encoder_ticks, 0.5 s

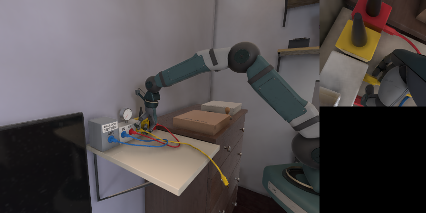R joints 40 33 79 60 115, 551 -384 32, 64 17 -75, -66 -39 -65, 12, tips 17 28 107, 18 66 108, 7 44 74. Torso joints 538. Base. Camera 586 353 298, -17 -97 -19, -98 17 0
2506,2423,2944,2726,3361,12,17,28,107,18,66,108,7,44,74,538,0,0,2048

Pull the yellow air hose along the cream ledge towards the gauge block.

2505,2314,3051,2732,3287,12,17,28,107,18,66,108,7,44,73,539,0,0,2048
